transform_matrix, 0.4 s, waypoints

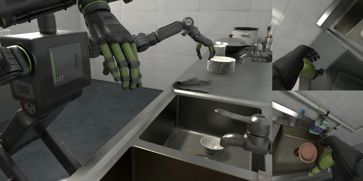R 460 -207 1109, 0 0 -100, 91 -42 0, 96, tips 15 -12 123, 21 106 124, 4 106 125, -13 107 122, -28 104 102. L 489 703 976, 8 17 -98, -99 8 -7, 36, tips 15 -21 124, 21 -72 126, 4 -72 125, -13 -73 121, -28 -75 109. Camera 702 -600 1248, -43 83 -35, 89 45 -1
right matrix: 0.424 0.906 0.002 0.460 0.906 -0.424 0.002 -0.207 0.003 0.001 -1.000 1.109; gripper: 0.096; thumb: 0.015 -0.012 0.123; index: 0.021 0.106 0.124; middle: 0.004 0.106 0.125; ring: -0.013 0.107 0.122; little: -0.028 0.104 0.102
left matrix: -0.071 -0.994 0.081 0.489 -0.983 0.083 0.166 0.703 -0.171 -0.068 -0.983 0.976; gripper: 0.036; thumb: 0.015 -0.021 0.124; index: 0.021 -0.072 0.126; middle: 0.004 -0.072 0.125; ring: -0.013 -0.073 0.121; little: -0.028 -0.075 0.109

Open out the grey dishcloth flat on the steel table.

right matrix: 0.424 0.906 0.002 0.460 0.905 -0.424 0.002 -0.207 0.003 0.001 -1.000 1.109
left matrix: -0.261 -0.960 0.101 0.459 -0.957 0.271 0.103 0.706 -0.127 -0.069 -0.990 0.889; little: -0.027 -0.075 0.109
